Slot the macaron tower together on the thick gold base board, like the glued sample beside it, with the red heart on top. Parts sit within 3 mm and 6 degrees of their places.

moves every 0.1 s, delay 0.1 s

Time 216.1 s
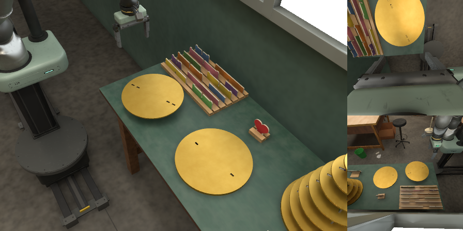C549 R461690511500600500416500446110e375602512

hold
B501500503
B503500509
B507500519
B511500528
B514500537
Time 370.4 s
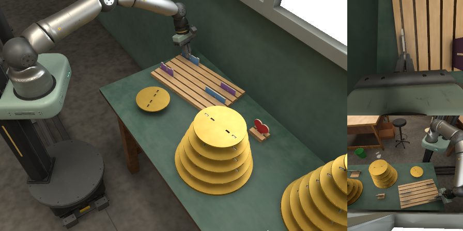C549 R521755567523594475427500431005e432664545

hold
hold
hold
hold
hold
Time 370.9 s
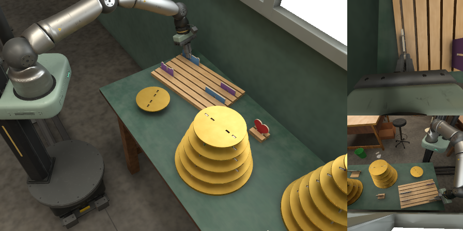C549 R521755567523594475427499431004e433665545

hold
hold
hold
hold
hold
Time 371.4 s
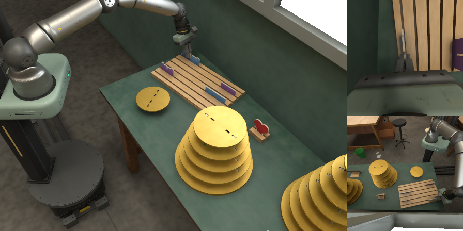C549 R521755567523594475427499431004e433665545

hold
hold
hold
hold
hold
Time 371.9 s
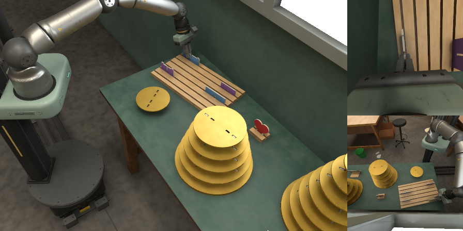C549 R521755567523594475427499431004e433665545

hold
R501493501
R501485500
R501472495
R502463488
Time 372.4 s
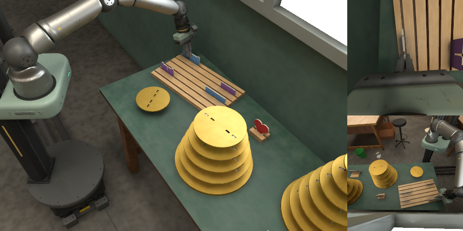C549 R521752567523594475427499431004e432663544

R503459477
R504461467
R505464460
R505468457500501500500
R505471455
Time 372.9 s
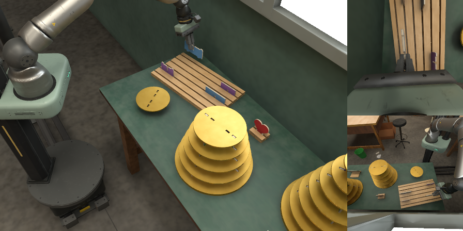C549 R523729550523594475427500431004e430640535

R505474454
R506476452
R506477452500501500500
R506478452
R506479451
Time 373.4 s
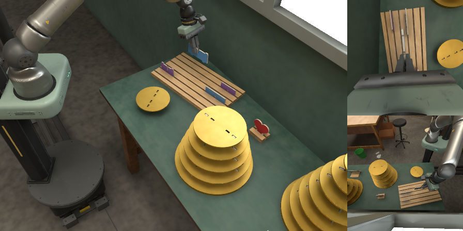C549 R526716527523594475426500432004e429630525

R506479451
R506479451499501500500
R506480450
R506480450
R506480450
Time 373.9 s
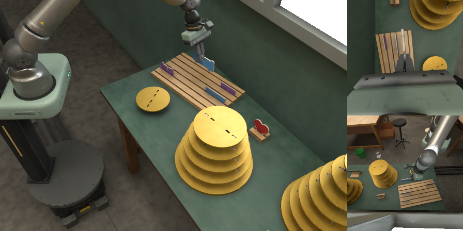C549 R529705499523594475426500433004e429622512

R506481450
R507482450500501500500
R507481450
R506483450
R506484450500500499500
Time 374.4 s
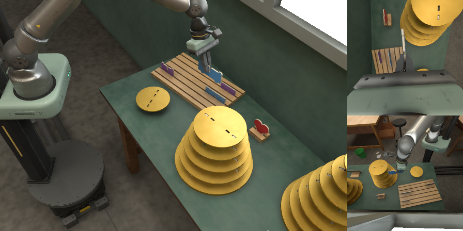C549 R532694471522594475425500434004e431619498

R507486448500501499500
R507488448
R506492448
R506496448
R506500451
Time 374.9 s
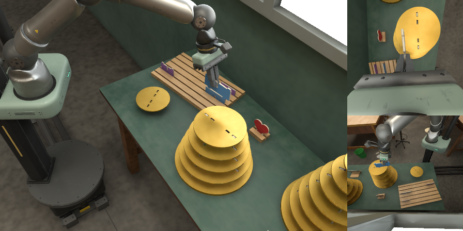C549 R535687442523594475425501434004e435622482

R506503456500501500500
R504504469
R502505483
R501503494
hold
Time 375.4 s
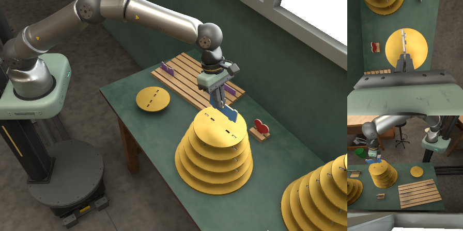C549 R537688422523594474424501435004e440630470

hold
hold
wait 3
R500506500
R499512500
R499521500
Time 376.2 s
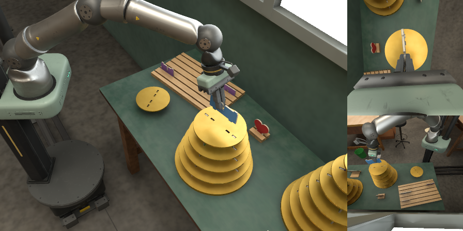C549 R537690422523594474424500435004e440630470

R499526500
R500523500499500501500
R500514500
R500506500500500500500
hold
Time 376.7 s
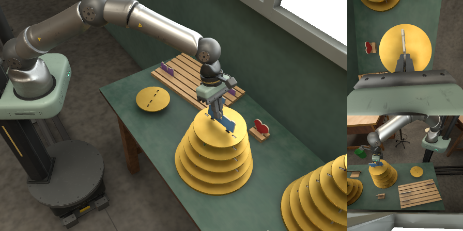C549 R537701422522594474424499435004e441632471

R500500500
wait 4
R500501500
R499503500
R499505500
R500504500
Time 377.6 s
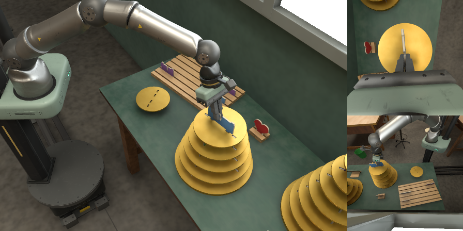C549 R537702422522594474424500435004e441632471

R500505500
R500506500
R500505500
R500505500
hold
hold
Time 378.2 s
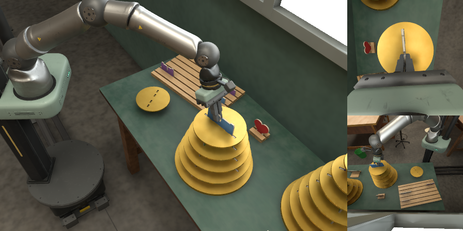C549 R537704422522594474424500435004e442632471

hold
hold
R500500500
hold
hold
hold
R500500500500500500516
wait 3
R500499500
R500495500
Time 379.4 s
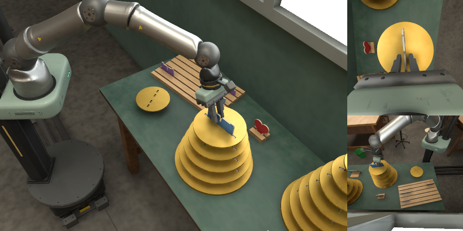C549 R537704422522594474424500435020e442632471

R500488500
R500477499
R501474504499500500500
R504484515498500499500
R509497527498500498500
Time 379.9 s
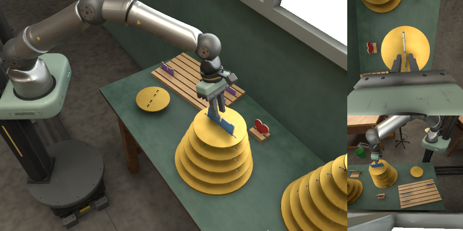C549 R537695422522594473424499435020e440630471

R511508537498500498500
R512516544497499497500
R512521546496499497500
R511522545497499497500
R509524545497499497500
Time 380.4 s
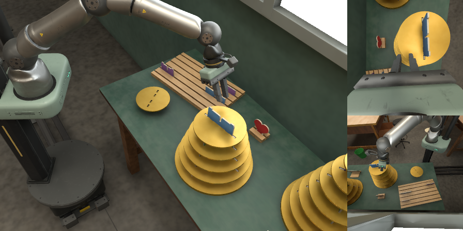C549 R543700443527591469425499434020e441631485

R507525544497499497500
R505527544497499497500
R503529543497500497500
R500529543497500497500
R499530542497499498500
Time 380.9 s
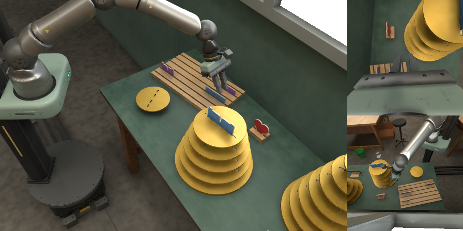C549 R547714467532588464426500433020e443636501

R498530541498499498500
R497532541498499497500
R496532541497499497500
R496532539497499498500
R497530535498500498500
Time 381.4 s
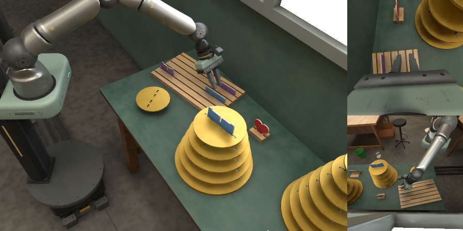C549 R546732491537584460427500432020e442645519

R497526528499500498500
R498520517
R499512507
R500505502
hold
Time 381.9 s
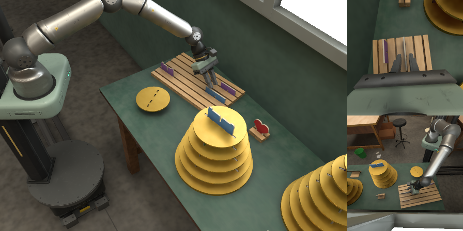C549 R545744503539582458427500432020e441655528

R500500500
hold
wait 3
R500505500499499500500
R499511499
R499519499
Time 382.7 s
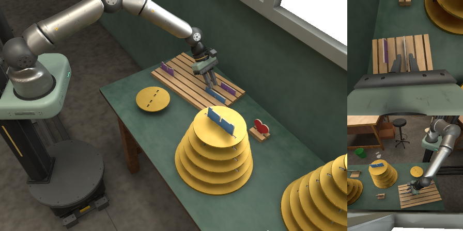C549 R545745503539582458427500431020e442655528

R500523499
R500521500
R500514500
R500507500
R500502500500499500500
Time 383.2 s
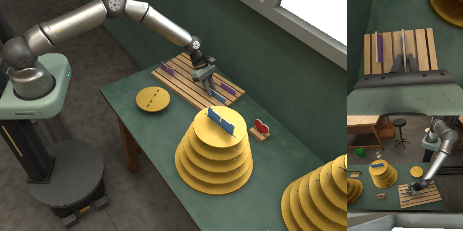C549 R544755503539582458427499431020e443662529

hold
hold
R500500500500500500480
R500500500
hold
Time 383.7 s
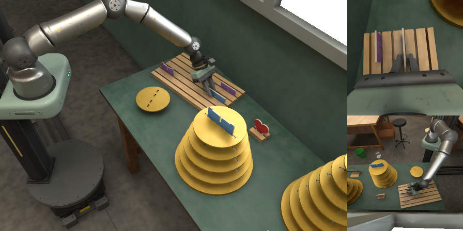C549 R544756503540582458428500431004e443662529

hold
hold
hold
R500494500
R500485499
R499471496500498500500
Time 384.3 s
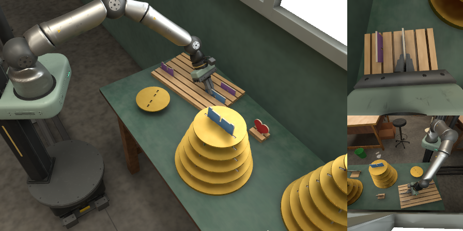C549 R544753503540582458428500431004e443660528

R499461491500495500500
R498456482500491500500
R497456474500487500500
R496457470500485500500
R495459467500484500500
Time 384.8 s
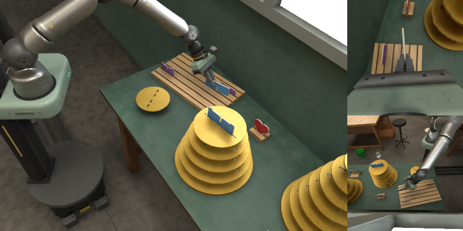C549 R543732494546582465440500420004e439642522

R496461465500482500500
R496462463500481500500
R496464463500481501500
R496464463501481501500
R497464463501481500500
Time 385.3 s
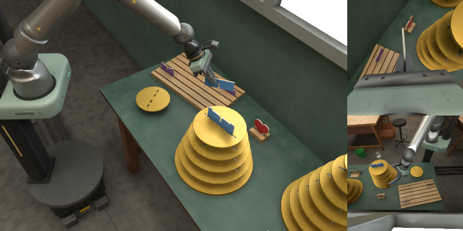C549 R540711474555582483472499404004e431619495

R497464462500481500500
R497465462500481500500
R497465461500480500500
R497465460500480500500
R497467460501480500500
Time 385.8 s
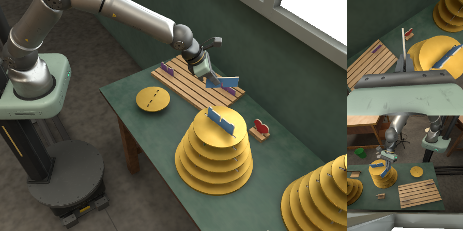C549 R538691453557582504508499400004e421612461

R498468459501479500500
R498470458500479500500
R498474457500478500500
R498480456500477500500
R498493459500479500500
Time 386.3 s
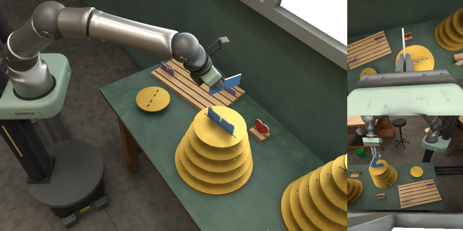C549 R536674430551582527547500412004e419621439

R499506468500483500500
R500513481500490500500
R500514493500496500500
R500508499
hold
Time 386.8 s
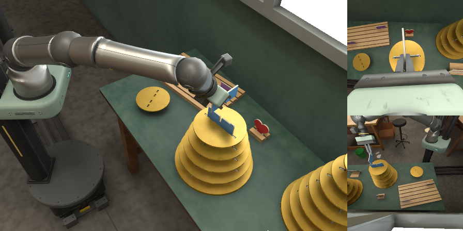C549 R536678418544582538565500424004e427638431

hold
hold
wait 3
R500505500
R499511499
R499519499500500499500
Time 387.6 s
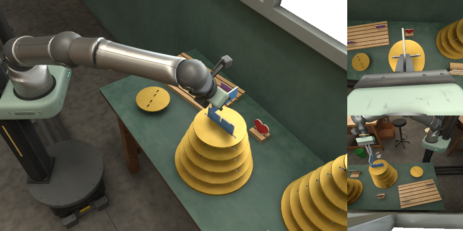C549 R536679418544582537565500424004e427638431

R499525499
R500524499
R500520499
R500516499
R500515500
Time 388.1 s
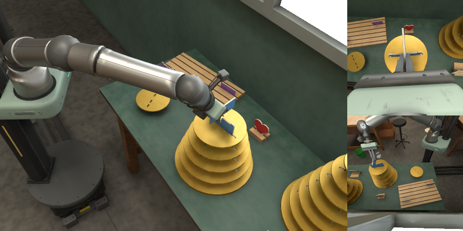C549 R535691417544581537565499424004e425639428

R500515500
R499515500
R500514500
R500515499
R500514499
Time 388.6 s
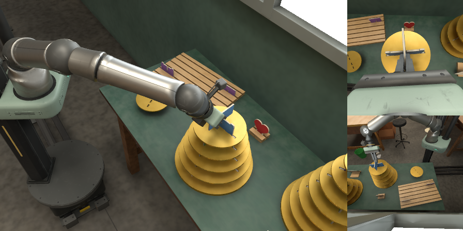C549 R535699417545581538565499424004e425641426

R500511500
R500509500
R500508499
R500506499
R500506500
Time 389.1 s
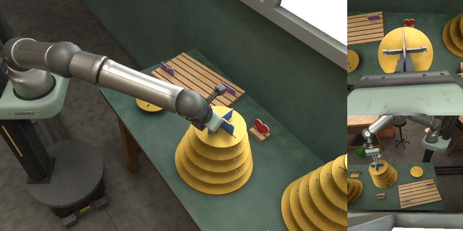C549 R535703417545581538565499424004e425642425

hold
hold
hold
R501501500500500500500
hold
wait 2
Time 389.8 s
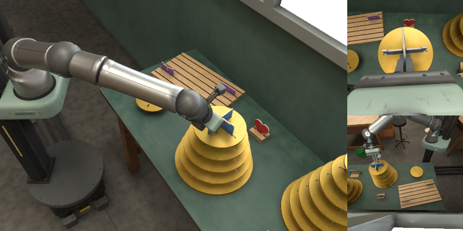C549 R535703417545581537565499424004e425642425

R500500500
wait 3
R500500500500500500540
R500500500500500500540
R500500500500500500540
R500500500500500500518
hold
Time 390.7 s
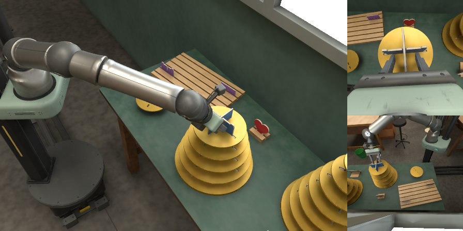C549 R535703417544581537565499424062e425642425

hold
R501499500
R501497500
R500492500
R500480500
R498472503501501500500
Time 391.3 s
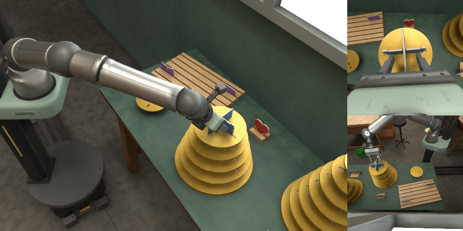C549 R535702417544581537565499424062e425642425

R493476513503507501500
R486484522505513502500
R479490531507519502500
R475496537509522502500
R474500540509523503500
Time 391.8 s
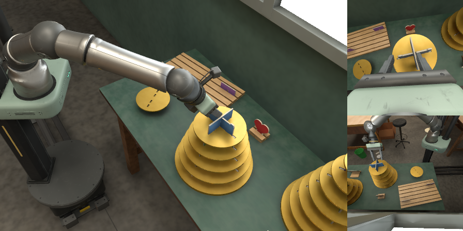C549 R530691426550580534550506413062e415626429

R474503539509524503500
R474505538509524503500
R475506536510523503500
R478508535510523502500
R479510533509524501500
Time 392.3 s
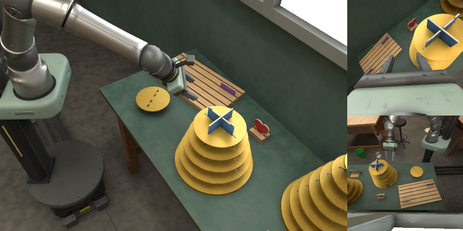C549 R515693449561577522501526404062e400603447

R480511532509524501500
R482513530509523501500
R483515528509523501500
R484516527509524500500
R485516527509524499500
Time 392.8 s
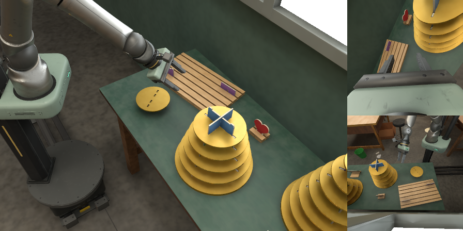C549 R506699465566575507463541417062e397597461

R485517526509524499500
R484519526508524498500
R484520526506525497500
R484521526505525497500
R483522527505525496500
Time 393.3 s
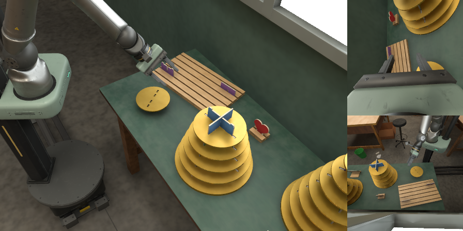C549 R497709479568572487432554450062e401596477

R483523526504525495500
R483523527502525494500
R484522527501524492500
R484522526500524491500
R484522525499523490500
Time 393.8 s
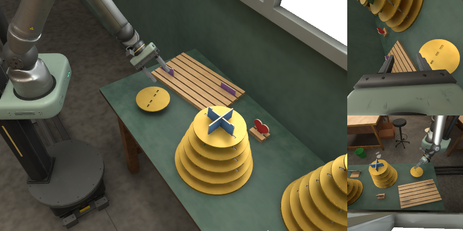C549 R487723496562566457425566493062e419607493

R484521526498522488500
R485519525497521486500
R485519524497520484500
R485518523496520483500
R485517522495519483500
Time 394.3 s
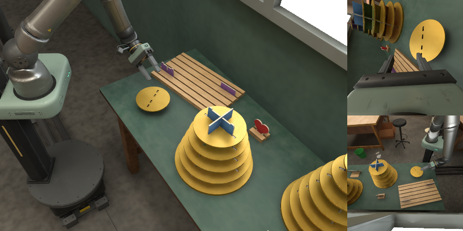C549 R479733508554550433444581515062e431623510

R486517521494518483500
R486516519494517483500
R488515514494516484500
R491514509495514486500
R495513502496511489500
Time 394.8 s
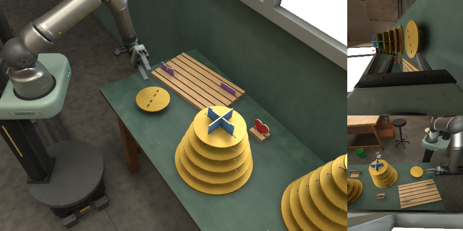C549 R472742519539526412479596519062e436646531

R497511496497508492500
R501507490499504496500e506512498
R503504489500502498500e506505494
R502502492
hold
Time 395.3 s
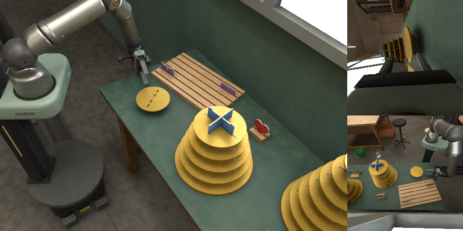C549 R471747517530517406495599516062e438656534

hold
hold
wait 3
R502501497
R504502492
R505503486
